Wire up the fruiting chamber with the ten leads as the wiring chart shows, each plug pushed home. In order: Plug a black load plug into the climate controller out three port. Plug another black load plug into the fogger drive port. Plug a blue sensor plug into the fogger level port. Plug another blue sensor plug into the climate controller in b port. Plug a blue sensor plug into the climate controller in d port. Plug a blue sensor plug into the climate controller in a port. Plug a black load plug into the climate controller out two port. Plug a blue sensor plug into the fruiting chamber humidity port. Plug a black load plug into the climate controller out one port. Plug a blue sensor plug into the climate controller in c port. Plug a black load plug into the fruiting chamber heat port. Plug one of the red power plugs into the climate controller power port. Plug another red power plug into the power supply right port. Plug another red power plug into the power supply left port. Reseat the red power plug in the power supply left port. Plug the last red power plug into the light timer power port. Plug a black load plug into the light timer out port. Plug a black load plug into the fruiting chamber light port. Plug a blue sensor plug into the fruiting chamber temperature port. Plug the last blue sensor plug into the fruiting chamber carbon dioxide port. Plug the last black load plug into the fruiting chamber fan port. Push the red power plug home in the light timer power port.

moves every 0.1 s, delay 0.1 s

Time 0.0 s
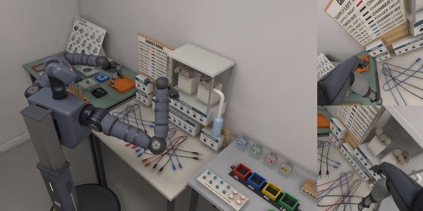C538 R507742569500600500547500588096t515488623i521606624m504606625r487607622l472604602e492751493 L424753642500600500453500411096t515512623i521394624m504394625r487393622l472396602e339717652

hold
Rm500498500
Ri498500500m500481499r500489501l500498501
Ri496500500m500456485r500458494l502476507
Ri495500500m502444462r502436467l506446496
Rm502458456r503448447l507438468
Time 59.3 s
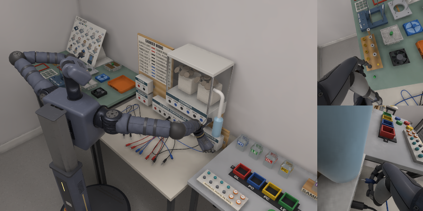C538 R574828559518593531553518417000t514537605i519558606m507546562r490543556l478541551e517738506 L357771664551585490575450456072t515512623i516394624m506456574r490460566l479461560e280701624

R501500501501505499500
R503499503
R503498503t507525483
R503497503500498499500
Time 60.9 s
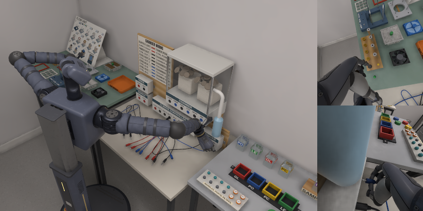C538 R576827560521592533552517417000t514537605i519558606m507546562r490543556l478541551e517738507 L357771664551585490575450456072t515512623i516394624m506456574r490460566l479461560e280701624

hold
hold
hold
hold
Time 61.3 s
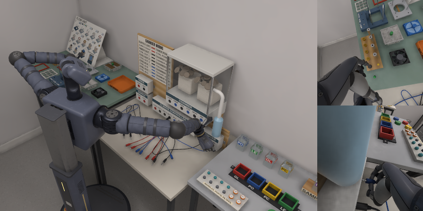C538 R576827560521592533552517417000t514537605i519558606m507546562r490543556l478541551e517738507 L356771664551585490575450456072t515512623i516394624m506456574r490460566l479461560e280701624

hold
R499500500
R497500497501500500500
R496500495
R495500494
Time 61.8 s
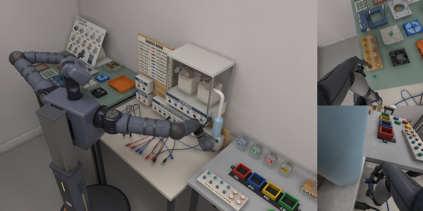C538 R576827559521592533552518417000t515537605i519558606m507546562r490543556l478541551e517738506 L357771664551585490575450456072t515512623i516394624m506456574r490460566l479461560e280701624

R495500495500495499500
R495500496501490498500
R496501497502487497500t507522487i505479485l501501499
R497501496502487497500t506518490i504482488m500500498r500501498
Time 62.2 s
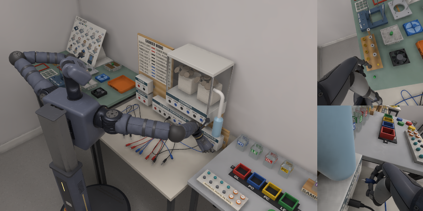C538 R574827558520591536559518421000t515537605i519558606m507546562r490543556l478541551e516738501 L357771664551585490575450456072t515512623i516394624m506456574r490460566l479461560e280701624

Rt505514493i503486492l500501498
R499500499501498500500t502511494i502489493m500500499r500501499l500500499
Rt501512494i502489494m500500501
R500500500500500500500
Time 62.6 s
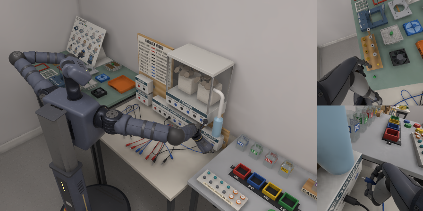C538 R573827557518590540568518429002t519535607i519558606m507546561r490544554l477542549e514738496 L357771664551585490575450456072t515512623i516394624m506456574r490460566l479461560e280701624

hold
R502501501497500502500r500499501l501500501
R504502503494499505500
R505502505493499507500
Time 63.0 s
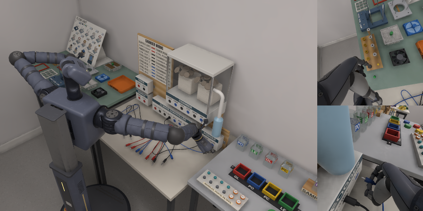C538 R573827557516591537568517428002t519535607i519558606m507546562r490543555l478542550e515738497 L357771664551585490575450456072t515512623i516394624m506456574r490460566l479461560e280701624

R504502505494500507500
R502501502496500504500
hold
hold
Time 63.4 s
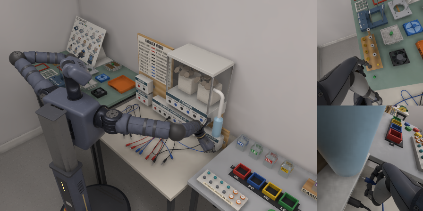C538 R574828558508595530567517428002t519535607i519558606m507546562r490543556l478542550e516738503 L357771664551585490575450456072t515512623i516394624m506456574r490460566l479461560e280701624

R500499500t500513493m500499501
hold
hold
R501500500500501500500
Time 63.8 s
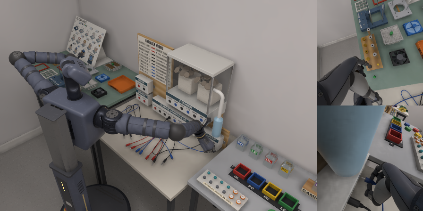C538 R574828558508595530567517428002t518535607i519558606m507545562r490543556l478542550e516738503 L357771664551585490575450456072t515512623i516394624m506456574r490460566l479461560e280701624

R502501501
R502500502
R503498503
R503496503501501499500
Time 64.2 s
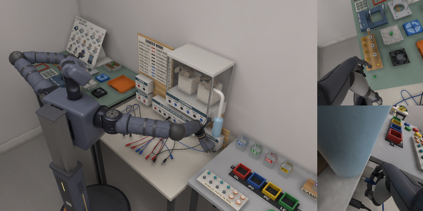C538 R575828559509595530566517427001t518535607i519558606m507545563r490543556l478542550e516738504 L357771664551585490575450456072t515512623i516394624m506456574r490460566l479461560e280701624

R503495503502501498500
R503495504502500498500t501514492i503488493
R503496504501500498500t502517489i503485491
R503498504501500499500t503520487i504483489
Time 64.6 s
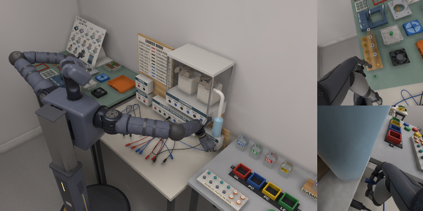C538 R576827559511594532566517426001t516535606i519558606m507545563r490543556l478542550e516738504 L357771664551585490574450456072t515512623i516394624m506456574r490460566l479461560e280701624

R502499504t503522485i504481487
Rt505524484i505479485
Rt505526482i505477483
R499499501
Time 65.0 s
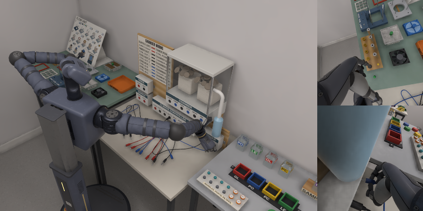C538 R576827559512594532565517426000t515537606i519558606m507545563r490543556l478542550e516738504 L357771664551585490575450456072t515512623i516394624m506456574r490460566l479461560e280701624

R497499497500500500500
R496500494
R495501494500500499500t505522485i504479486r500501500
R494501495504499495500t505518488i503483489m500501498r500501498l500500499
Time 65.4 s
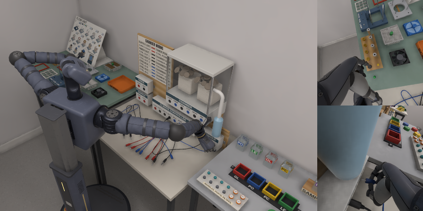C538 R575827558512594532565517426000t515537606i519558606m507545563r490543556l478542550e516738502 L357771664551585490575450456072t515512623i516394624m506456574r490460566l479461560e280701624

R493501495508498492500t504514492i502486493
R494500498506498494500t503511494i502489495r500500499
Rm500500501l500500501
hold
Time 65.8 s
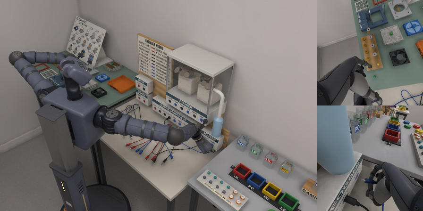C538 R573827557519590539568517429001t516536606i520558607m507546561r490544554l478542549e514738496 L357771664551585490575450456072t515512623i516394624m506456574r490460566l479461560e280701624

hold
hold
R496501497499505499500t503512493r500500501
R492503495497511498500
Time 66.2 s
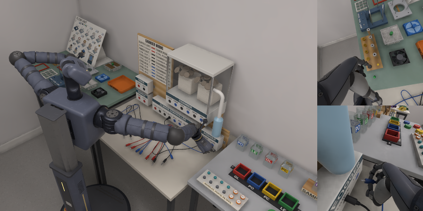C538 R573827557519590539568517428001t516536606i522558607m507546562r490544555l477542550e514738496 L357771664551585490575450456072t515512623i516394624m506456574r490460566l479461560e280701624

R488505494495516497500e504499515
R485507494494520496500e505500522
R485508493494521496500t503513492i499488492
R486510492494519498500t504516490i500485490
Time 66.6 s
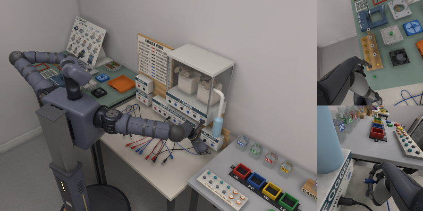C538 R568829554532591526548508412001t516536606i522558607m507546562r490544555l477542551e516738502 L357771664551585490575450456072t515512623i516394624m506456574r490460566l479461560e280701624

R488512493495516499500i500486491l501500500
R489514494496512499500t503512494i499489494
R493512495498506499500
R496509497499502500500t502509496i502491496
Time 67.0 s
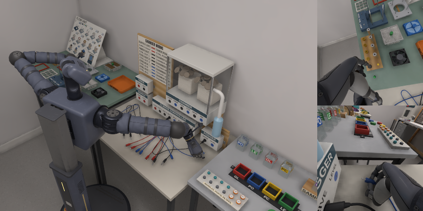C538 R563835550539591512528501404001t517536606i518558607m507546562r490544555l478542551e517741511 L357771664551585490575450456072t515512623i516394624m506456574r490460566l479461560e280701624

R498505498t501503498i501497498
Rt500499500i500500499
R500500500t500498499i500502499
Rt499497501i499503500
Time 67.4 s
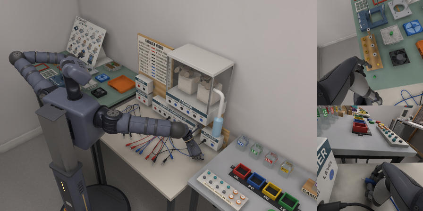C538 R562836549539591511527500404004t517534606i518559607m507546562r490544555l478542551e517743512 L357771664551585490575450456072t515512623i516394624m506456574r490460566l479461560e280701624

Rt500497501
Rt500498500
hold
hold
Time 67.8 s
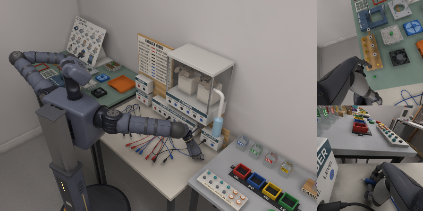C538 R562836549539591511527500404008t517531606i518562607m507546562r490544555l478542551e517742512 L357771664551585490575450456072t515512623i516394624m506456574r490460566l479461560e280701624

Rt500499500i500501500m500499505r500499502l500499501
Rm500498507r500497504l501498505
Rm500498507r500499504l500499504
Rm500499504r500500504l500499503
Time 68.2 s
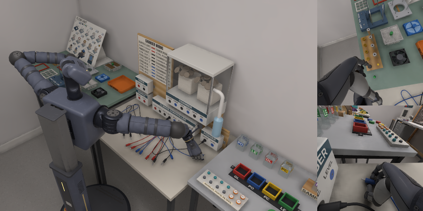C538 R562836549539591511527500404008t517531606i518563607m507544567r490542558l478541553e517743512 L357771664551585490575450456072t515512623i516394624m506456574r490460566l479461560e280701624

R500500500500499500500m500500503r500500503l500500502
R499501499501495498500i500501500m500500503
R497501499501491496500i500501501r500500502l500500502e498504486
R497501499501493497500r500500502
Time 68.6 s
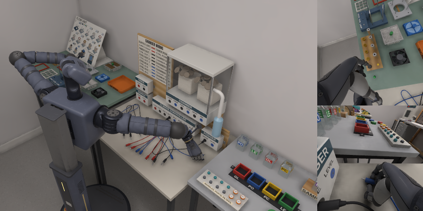C538 R562836549540591514532500405008t518531606i518563607m507543572r490541562l478540556e517742511 L357771664551585490575450456072t515512623i516394624m506456574r490460566l479461560e280701624

hold
Rr500499501l501499501
Rt500504500i500496500m500500502r500499503l501499503
hold
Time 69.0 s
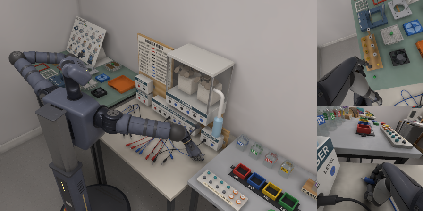C538 R562836549541590516536500407008t517531606i518564607m507543572r490541564l478540558e516743508 L357771664551585490575450456072t515512623i516394624m506456574r490460566l479461560e280701624

Ri500495500
Rt500503500i500496500
Rt500502498i501496498r500500499l500500499
Rt502513492i503487492m500500497r500500497l500500498
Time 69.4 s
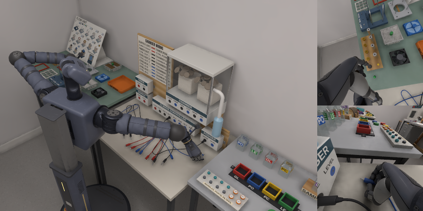C538 R562836549541590516536500407003t518534606i518559608m507543574r490541566l479539560e516743508 L357771664551585490575450456072t515512623i516394624m506456574r490460566l479461560e280701624

Rt503523485i505479484l501500497
Rt503520488i503482488m500500497r500500497
Rt502517491i501484491m500500497r500500497l501501497
Rt502512495i502488495m500500497
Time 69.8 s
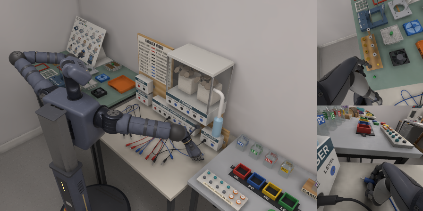C538 R562837549541590516536500407000t518536605i519558606m507543571r490540563l479539557e516743508 L357771664551585490575450456072t515512623i516394624m506456574r490460566l479461560e280701624

Rt502511495i502489495m500500497r500500497l500500498
Rm500500497r500500497l500500498
Rt503515491i497486492m500500497l500500498
Rt503517489i500484489m500500497r500501497l500501498
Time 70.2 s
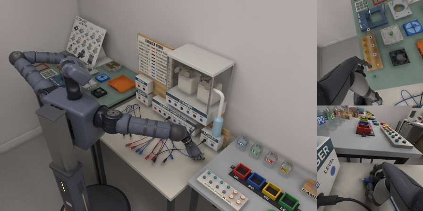C538 R562836549541590516536500407000t517535606i520558607m507543567r490540559l479540554e516743508 L357771664551585490575450456072t515512623i516394624m506456574r490460566l479461560e280701624

Rt503520487i503481488m500500497l500501498
Rt503522485i504479486m500501498
R500499500t504521486i504480486m500501498r499501498l500501498
R501492500500499500500t503518489i504483489
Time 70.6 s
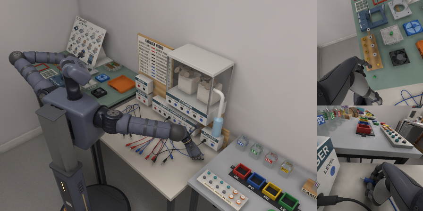C538 R562836549541590516536500407000t518536605i519558607m507544564r491541557l479541552e516743508 L357771664551585490575450456072t515512623i516394624m506456574r490460566l479461560e280701624

R502484501501498500500m500501498
R505477503503492502500t502513493i503487493r500501499l500501499
R510474506505485504500t501511494i502489494r500502499
R514478508506481505500
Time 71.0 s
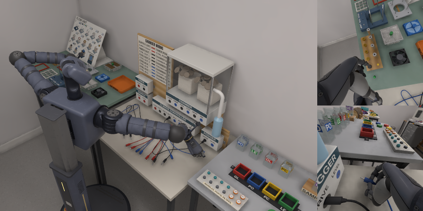C538 R563829551537590522544504410001t519536605i518558607m507545562r490542555l478542550e516741503 L357771664551585490575450456072t515512623i516394624m506456574r490460566l479461560e280701624

R515486509506480506500m500500501r500501500
R517496509505483506500t502513493i503488493l500499501
R518502509504488505500t501512494i502489494
R514506507502493502500t502513493i502487493
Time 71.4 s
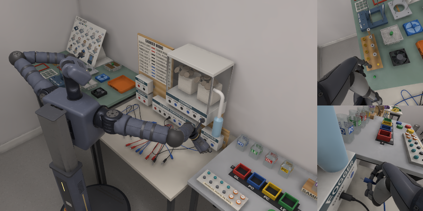C538 R569825555521590538565516426001t518535606i522558607m507545562r490544555l478542550e513738493 L357771664551585490575450456072t515512623i516394624m506456574r490460566l479461560e280701624

R510507504501497500500t502516490i500485490
R505505501t502512493i502489493l501500500
Ri502489494
R500500500500500500500t501512494
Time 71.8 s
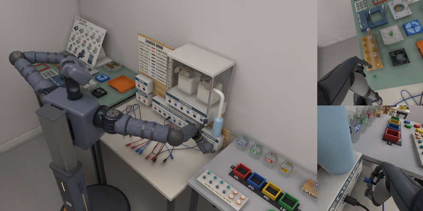C538 R573827557518590540568517429001t518535605i518558607m507545563r490544555l478542551e514739495 L357771664551585490575450456072t515512623i516394624m506456574r490460566l479461560e280701624

hold
hold
hold
hold
R502499502498499502500
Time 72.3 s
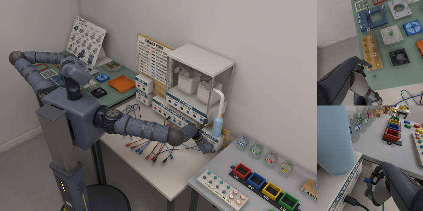C538 R573827557518590540568518429001t518535606i518558607m507545563r490544555l478542551e514739495 L357771664551585490575450456072t515512623i516394624m506456574r490460566l479461560e280701624

R504499504497499504500
R505499504
R504500503499500501500
R503500503
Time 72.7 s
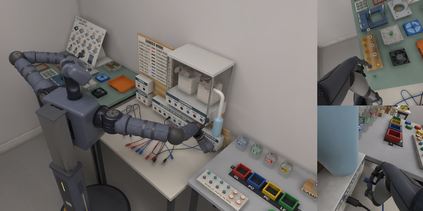C538 R574827558515592537568518429001t518535606i518558607m507545563r490544555l478542551e515739498 L357771664551585490575450456072t515512623i516394624m506456574r490460566l479461560e280701624

R503499503
R503499503
R503500503
hold
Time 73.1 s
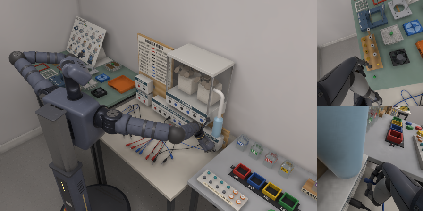C538 R576827559514592537568518429001t518535606i518558607m507545563r490544555l478542551e515739500 L357771664551585490575450456072t515512623i516394624m506456574r490460566l479461560e280701624

R501499502t502513493i503487493
Rt502516491i503485491
Rt503519489i504483489
R501500502t504522485i505479485
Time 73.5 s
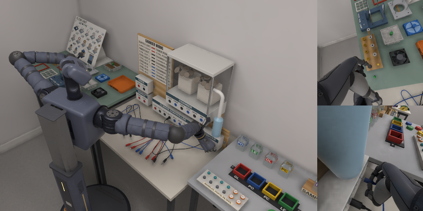C538 R576827559515592537568518429001t518535606i518558607m507545563r490544555l478542551e515739500 L357771664551585490575450456072t515512623i516394624m506456574r490460566l479461560e280701624

R502500504t504524483i506477483
R504500507t504525482i506476482
R505500508
R505499509
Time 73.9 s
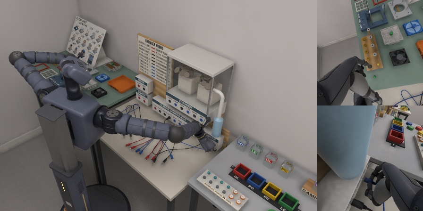C538 R577827560514592537568518429000t518536605i518558607m507545563r490544555l478542551e516739501 L357771664551585490575450456072t515512623i516394624m506456574r490460566l479461560e280701624

R505499511
R506500511
R505499509e502496509
R504499509e501496507
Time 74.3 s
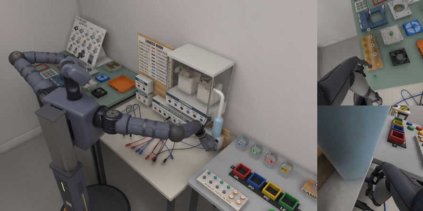C538 R578827561515592536568518428000t517537605i518558607m507545563r490544555l478542551e516740504 L357771664551585490574450456072t515512623i516394624m506456574r490460566l479461560e280701624

L501501502
hold
Rt503519488i504480487
R501500505t501507496i501492496
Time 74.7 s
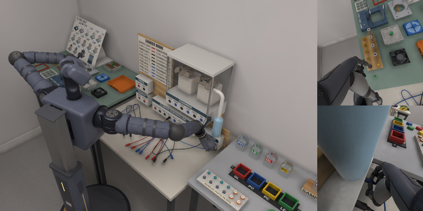C538 R578827562515592536567518428000t517537605i518558607m507545563r490544555l478542551e516739504 L356771664552585490574450456072t515512623i516394624m506456574r490460566l479461560e280701624

R499500501500500500500t500499500i500500501
R499500500t500498500i500502500
R499499499t500496500i500502500 L501500501
R495494497t500495501i500503499
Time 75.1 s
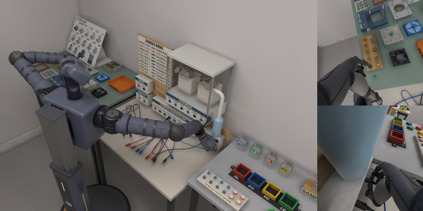C538 R578827562515592537567518428002t517536605i518560608m507545563r490544555l478542551e516739504 L356771664551585490575450456072t515512623i516394624m506456574r490460566l479461560e280701624

R490488494500502500500t500497500
R481483488500507500500 L500500499
R473482485499513499500m500500501r500499501l500500501
R466485487499521498500t501499500m500499505r500498504l500498504 L500500500
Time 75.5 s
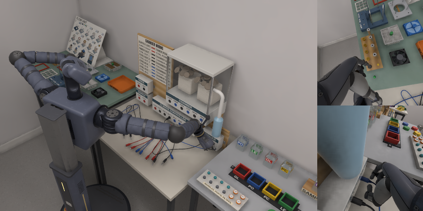C538 R573822559517592536564518425008t517531605i518563607m507545563r490544555l478542551e515737498 L357771664551585490575450456072t515512623i516394624m506456574r490460566l479461560e280701624

R461490492498528498500t501499501m500499506r500496505l500499503
R462495498498531499500m500500506r500498506l501498505 L499500501
R465498502498532499500m500500506r500499503l501500503
R467499502497533499500m500499505r500500502l500500503 L500500500
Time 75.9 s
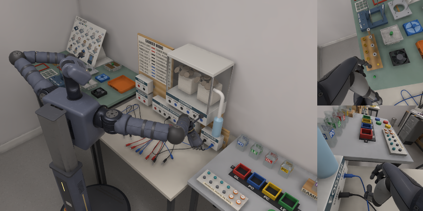C538 R558817554531592525533514407009t517530606i518563607m507544568r490540560l478540554e515737498 L357771664551585490575450456072t515512623i516394624m506456574r490460566l479461560e280701624

R469500503497533499500r500500502l500500502e506501532
R470501504496533499500m500500502e504502531
R471500504496533499500r500500502l500500501e503503530
R470501504497533500500r500500502l500500501
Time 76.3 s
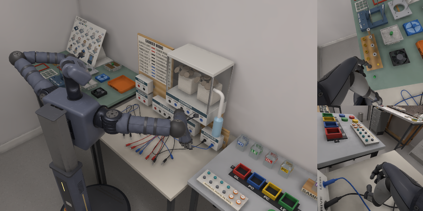C538 R545817555541591503485510402008t518530606i518564607m507543573r490540563l478540558e517738510 L357771664551585490575450456072t515512623i516394624m506456574r490460566l479461560e280701624

R471501505497533501500r500500502
R471502504497532501500
R472503503497532501500
R472505503497532501500l501499501
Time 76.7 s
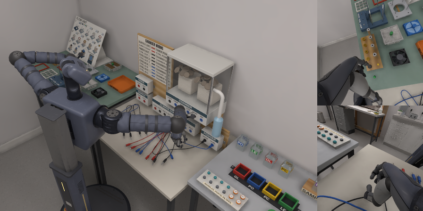C538 R532817556537591479441506420009t518530606i518564607m507544574r490540566l478540559e517740519 L357771664551585490575450456072t515512623i516394624m506456574r490460566l479461560e280701624

R472507503497532502500
R473510503498529502500
R477511501498525502500
R482511500498520501500
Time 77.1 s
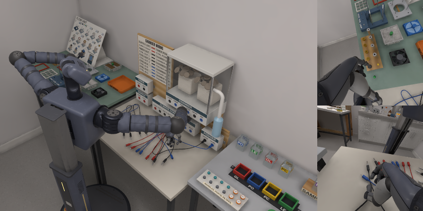C538 R520820557521590462411502455009t518530606i518564607m507544574r490540566l479539560e517744522 L357771664551585490575450456072t515512623i516394624m506456574r490460566l479461560e280701624

R487510500499514501500
R493506500500507501500
hold
hold
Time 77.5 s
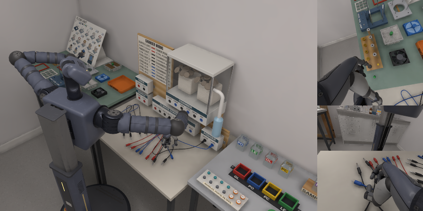C538 R513824556511589456403499476009t518530606i518564607m507544574r490540566l479539560e517746521 L357771664551585490575450456072t515512623i516394624m506456574r490460566l479461560e280701624

R502506493501500500500
R504512486
R505516482
R505518482500500499500
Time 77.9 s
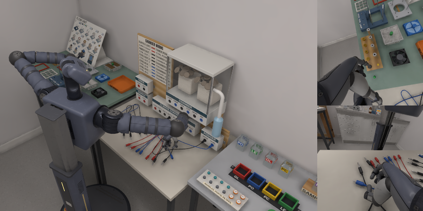C538 R514827554510590457403500476009t518530606i518564607m507544574r490540566l479539560e517747519 L357771664551585490575450456072t515512623i516394624m506456574r490460566l479461560e280701624

R504518487
R502517493e499502501
R501513498
R500509500
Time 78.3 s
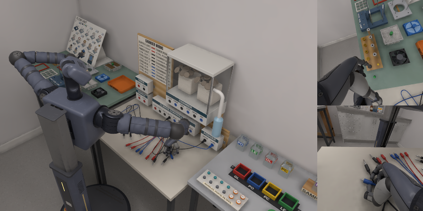C538 R516834548511589457403500476009t518530606i518564607m507544574r490540566l479539560e516749517 L357771664551585490575450456072t515512623i516394624m506456574r490460566l479461560e280701624

R500505500
R500503500501500500500
Rt500505500i500497502
hold
